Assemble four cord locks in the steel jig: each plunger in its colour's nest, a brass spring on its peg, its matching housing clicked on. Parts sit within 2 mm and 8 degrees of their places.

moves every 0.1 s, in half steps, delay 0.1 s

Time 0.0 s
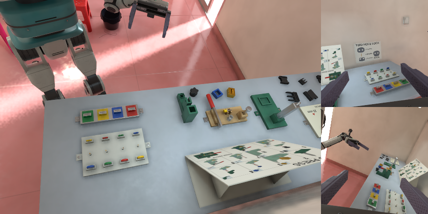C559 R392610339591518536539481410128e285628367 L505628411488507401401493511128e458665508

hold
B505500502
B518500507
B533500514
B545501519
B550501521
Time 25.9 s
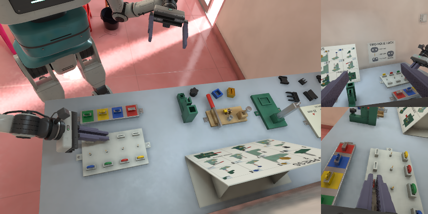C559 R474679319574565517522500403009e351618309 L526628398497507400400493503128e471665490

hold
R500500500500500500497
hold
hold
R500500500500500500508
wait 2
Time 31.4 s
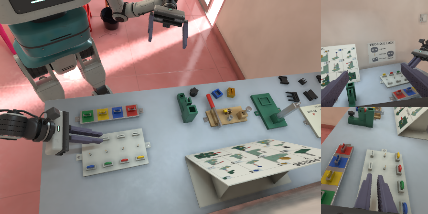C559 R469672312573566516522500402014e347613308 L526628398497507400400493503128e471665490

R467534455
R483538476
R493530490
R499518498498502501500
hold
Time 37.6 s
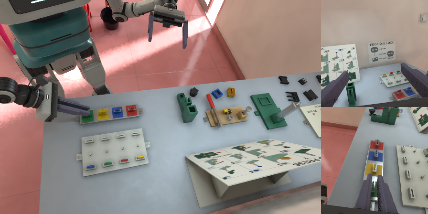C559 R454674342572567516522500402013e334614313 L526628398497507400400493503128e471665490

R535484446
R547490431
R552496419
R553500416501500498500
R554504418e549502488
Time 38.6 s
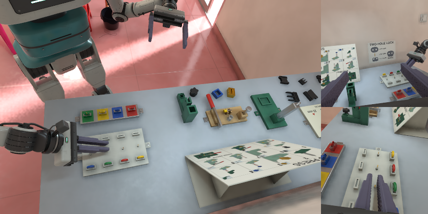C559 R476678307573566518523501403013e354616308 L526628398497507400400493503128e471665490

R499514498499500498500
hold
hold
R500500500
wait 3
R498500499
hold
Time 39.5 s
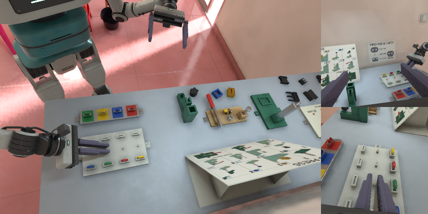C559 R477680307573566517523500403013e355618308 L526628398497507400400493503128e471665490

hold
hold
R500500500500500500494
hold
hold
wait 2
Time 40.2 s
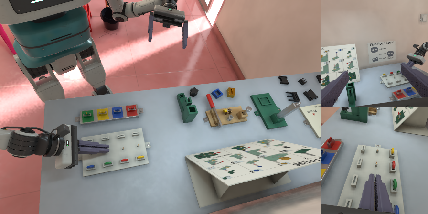C559 R476680307573566517523500403004e355618308 L526628398497507400400493503128e471665490

hold
hold
hold
R500500500500500500495
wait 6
R500492500500500500504
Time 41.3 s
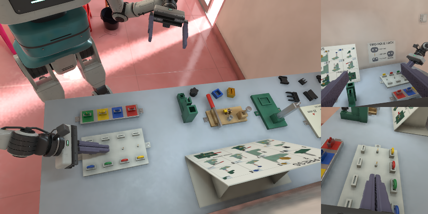C559 R476680307573566517523500403001e355618308 L526628398497507400400493503128e471665490

R499480502
R498466513
R494458529
R489466555
R483480580
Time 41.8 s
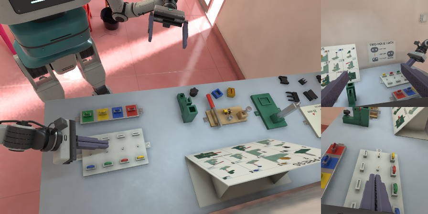C559 R475674310574566517523500403002e353615308 L526628398497507400400493503128e471665490

R482492590
R483498592
R483502592
R481502587
R484506569e499516504
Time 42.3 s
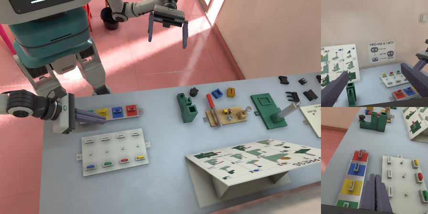C559 R470671334574566517523500403002e348614308 L526628398497507400400493503128e471665490

R491512548
R496514528
R499510511
hold
R500502500
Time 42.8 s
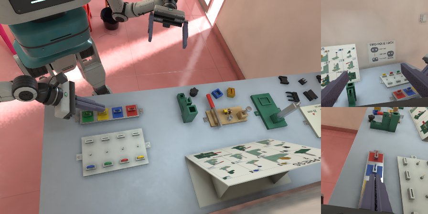C559 R468674345574565517523500403002e348618309 L526628398497507400400493503128e471665490

hold
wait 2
R502500499
R502504499
R500506500
R500506500
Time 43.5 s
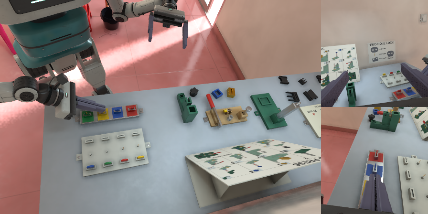C559 R468674345573566517523500403002e348618309 L526628398497507400400493503128e471665490

hold
hold
hold
R500504500
R500506500
R499508498
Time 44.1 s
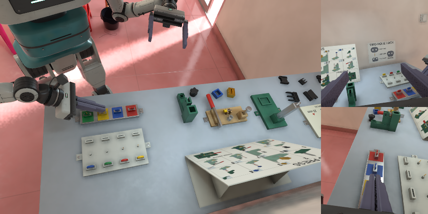C559 R468675346574565517523500403002e348618309 L526628398497507400400493503128e471665490

R499510498
hold
hold
hold
R501502498
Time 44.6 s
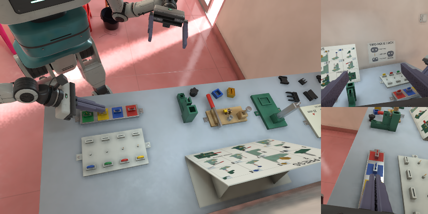C559 R468675346574565518523500403002e348619309 L526628398497507400400493503128e471665490

R501498498
R501496498
hold
R498498501
hold
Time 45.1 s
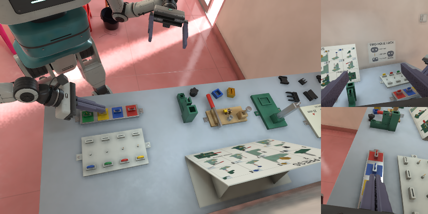C559 R468675345573566517523500403002e348618309 L526628398497507400400493503128e471665490

hold
hold
R500504500
R500508500
hold
hold
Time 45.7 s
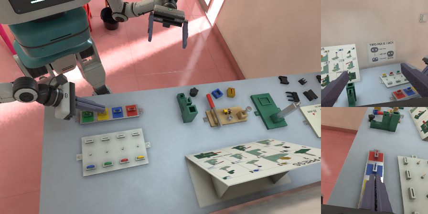C559 R468674345574565517523500403002e348618309 L526628398497507400400493503128e471665490

hold
R500508500
R502508499
hold
hold
hold
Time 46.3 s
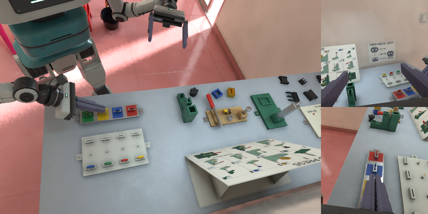C559 R468675345574565517523500403002e348619309 L526628398497507400400493503128e471665490

R499504502
hold
R497504505
hold
R499504502501500502500
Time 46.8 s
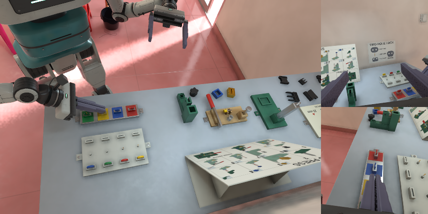C559 R468675345574565517523500403002e348619310 L526628398497507400400493503128e471665490

hold
hold
hold
R499500504
R499498502
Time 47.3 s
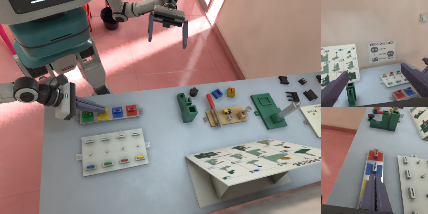C559 R468675345574565517522500403002e348619310 L526628398497507400400493503128e471665490

R499496502
hold
hold
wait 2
R501500498
hold
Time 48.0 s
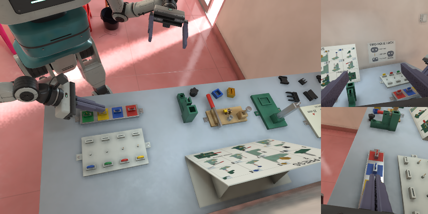C559 R468675346573566517523500403002e348619309 L526628398497507400400493503128e471665490

R502504499
R500508500
hold
hold
R499506502
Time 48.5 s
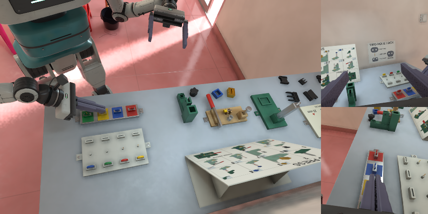C559 R468675345574565517523500403002e348619310 L526628398497507400400493503128e471665490

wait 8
R499506502
hold
hold
R499502502
R499498502
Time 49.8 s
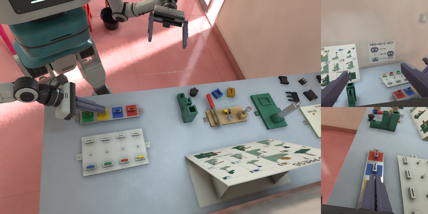C559 R468675345574565517522500403002e348619310 L526628398497507400400493503128e471665490

hold
R500498500
hold
hold
hold
R500504500
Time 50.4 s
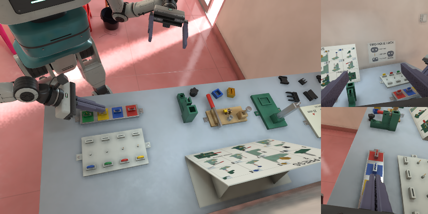C559 R468675345573566517523500403002e348619309 L526628398497507400400493503128e471665490

R500506500
hold
hold
hold
R501504502
R501504504
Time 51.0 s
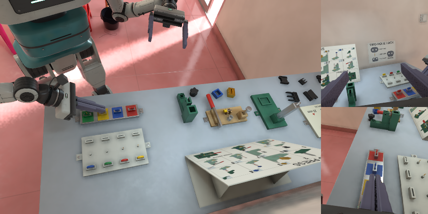C559 R468675345574565517522500403002e348619310 L526628398497507400400493503128e471665490

hold
hold
hold
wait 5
R501500504
R501498504
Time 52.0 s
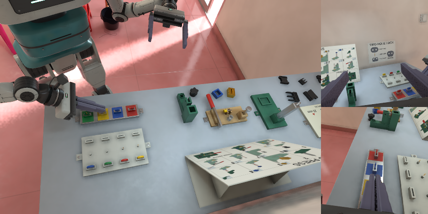C559 R468675345574566517522500403002e348619310 L526628398497507400400493503128e471665490

R501498502
R499498496
hold
hold
hold
R500504500
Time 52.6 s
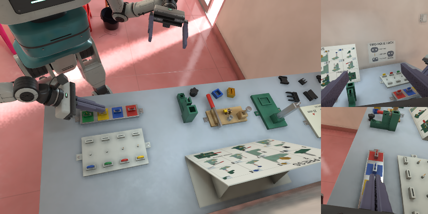C559 R468675345573566517523500403002e348619310 L526628398497507400400493503128e471665490

R500506500
hold
hold
R501504502
R501504504
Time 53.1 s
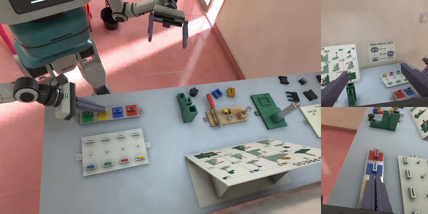C559 R468675345574565517522500403002e348619310 L526628398497507400400493503128e471665490

hold
hold
hold
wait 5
R501500504
R501498504e503492497
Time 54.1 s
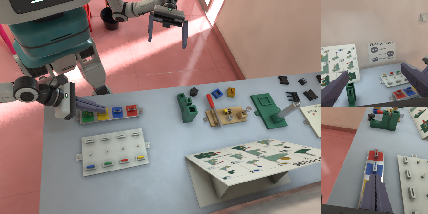C559 R468675345574566517522500403002e348619310 L526628398497507400400493503128e471665490

R501496502
R499498498
R499500496
hold
hold
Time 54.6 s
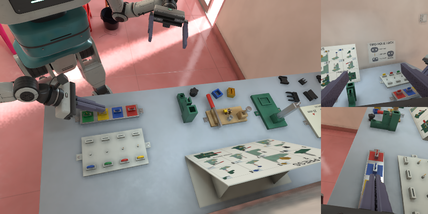C559 R468675345573566517523500403002e348618309 L526628398497507400400493503128e471665490

hold
R500490500 L494504493
R500478500 L487510485
R500460500502502499500 L480520473
R500442500 L474528460
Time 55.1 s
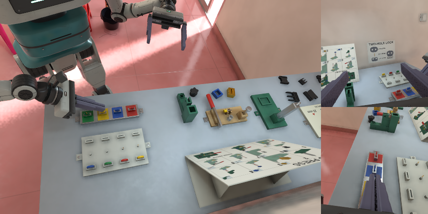C559 R468671345574566517522500403002e348617309 L524629395497507400400493503128e470666489

R502422499505504503500 L465532452
R504408501509506504500e507452488 L461536444
R509404508511508501500e516450489 L458540441
R517406516511508501500 L456542440
R532416531513510502500 L456542440
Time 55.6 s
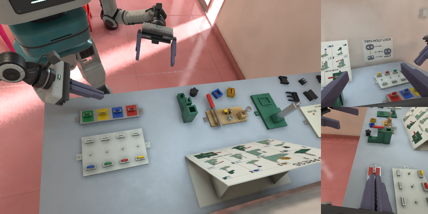C559 R469648346574565517516507402002e349607307 L514639380497507400400493503128e461669483

R546430545514510504500 L461540443
R558450556513510502500 L465536450
R566466562513512502500 L469530457e470504475
R569478566513510502500 L479522469e477502479
R569486568513510501500 L488514480
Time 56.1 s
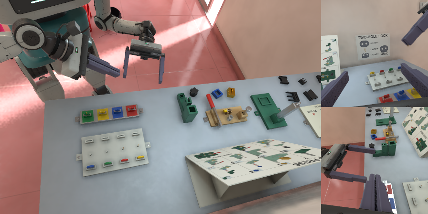C559 R484633361573566518506520402002e371600305 L504649366497507400400493503128e451671476

R570494570511508501500 L493508491
R567498568508506500500e592496532
R558500558506506500500
R544504546
R529506529
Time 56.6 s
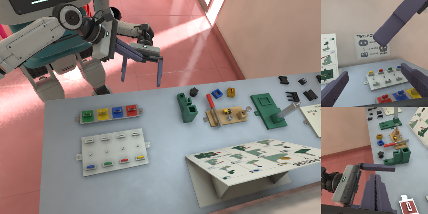C559 R501631379573566519499529404002e397599313 L503650364497507400400493503128e449672475

R517506516
R509504508502500499500
hold
hold
hold
R474494474498498501500
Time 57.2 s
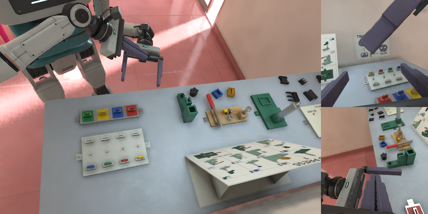C559 R505633382573565519499529404002e403600317 L503650364497507400400493503128e449672475

R448490448496496501500
R434492436494494500500
R431498434490492501500e409488464
R431506432486490502500 L504496505
R431510432484488502500 L508492512
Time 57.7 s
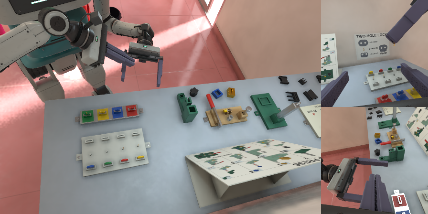C559 R492631369573566519503524403002e386599308 L503650364497507400400493503128e449672475

R431520434484488502500 L515486523
R434530436484488502500 L523480531
R442546442484486502500 L528472540
R450562450485488504500e432514503 L532468545
R464580467487490504500e449522504 L535466550
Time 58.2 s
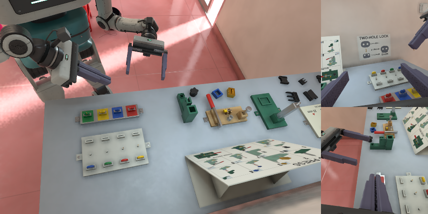C559 R474638351570570517515509402002e360601305 L507645371497507400400493503128e454671479

R478592481488490501500e471534506 L538464554
R489598491492494500500e483542507 L540464553
R496594495494496502500 L538464554
R498576499 L536466552
R500556500 L534468546
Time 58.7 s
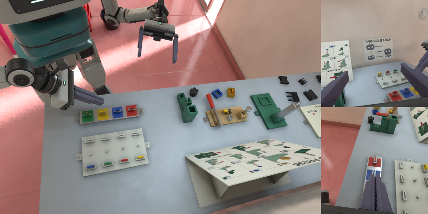C559 R468663345567572516522500403002e353610307 L518635386497507400400493503128e463668486

R500540500 L530470539
R500528500 L524476535
R499518498 L517484524
R500512500 L510490514
L506494507
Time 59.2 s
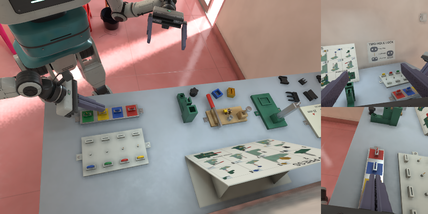C559 R468674345567573515522500403002e353616308 L525628397497507400400493503128e470665490

R500502500
hold
hold
hold
R500504500
R500506500
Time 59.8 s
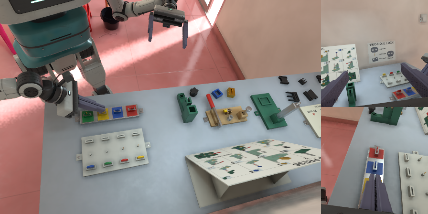C559 R468674345567573515522500403002e353616308 L526628398497507400400493503128e471665490

R500506500
hold
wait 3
R500502500
R500504500
R500504500
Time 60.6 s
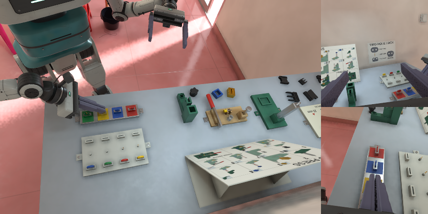C559 R468676345567573515522500403002e353617308 L526628398497507400400493503128e471665490

hold
hold
R500502500500500500511
hold
hold
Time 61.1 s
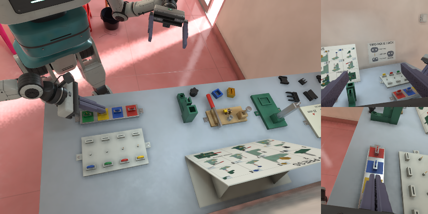C559 R468676345567572515522500403002e353617308 L526628398497507400400493503128e471665490

hold
hold
hold
R501494498
R503484495
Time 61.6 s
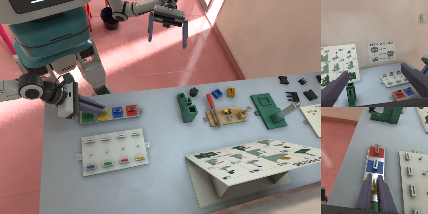C559 R468676345567573515522500403013e353617308 L526628398497507400400493503128e471665490

R512478482499500498500
R525478464501500496500e509480493
R540484443503500495500e517480493
R550492428502500493500e526488495
R558496419500500494500
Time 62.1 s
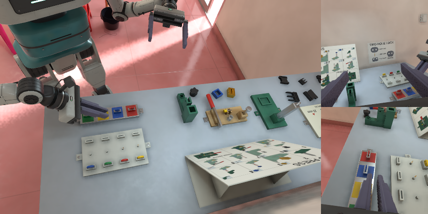C559 R473672337569571516522500403013e355613307 L526628398497507400400493503128e471665491

R557498415500500494500
R556504418500500494500
R555516422500502494500
R545528437500502494500
R524542462500500494500
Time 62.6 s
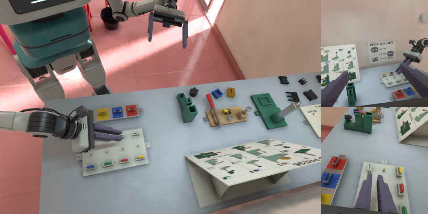C559 R489673315573567517522500403013e366615307 L526628398497507400400493503128e471665491

R508540483
R503526495499502498500
R500512500499502498500
hold
hold
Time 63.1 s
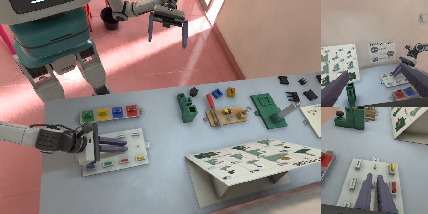C559 R493680310575564517522500402013e369622309 L526628398497507400400493503128e471665491

hold
R499500498
hold
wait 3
R500500500500500500494
hold
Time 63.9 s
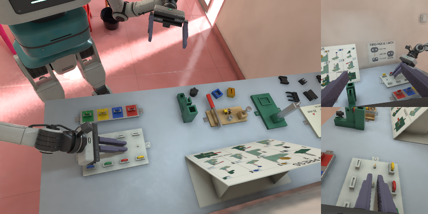C559 R492680310575564517522500402013e369622309 L526628398497507400400493503128e471665491

hold
hold
hold
hold
R500500500500500500495
hold
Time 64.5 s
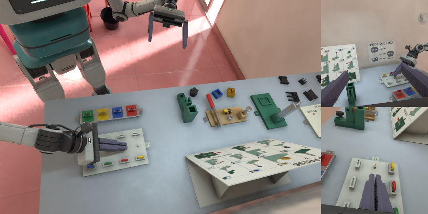C559 R492680310575564517522500402002e369622309 L526628398497507400400493503128e471665491

hold
hold
R500490500
R499478502500500500504
R496466514
R494460529
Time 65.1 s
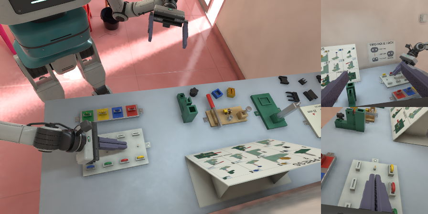C559 R492677310575564517522500402002e369621309 L526628398497507400400493503128e471665491

R487466558
R481478580
R478492591
R479498593
R479502593
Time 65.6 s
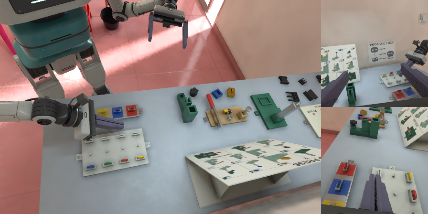C559 R487671329575564516522499402002e364615307 L526628398497507400400493503128e471665491

R479504587e495518505
R482506569
R487512549
R495514526502498499500
R499512511
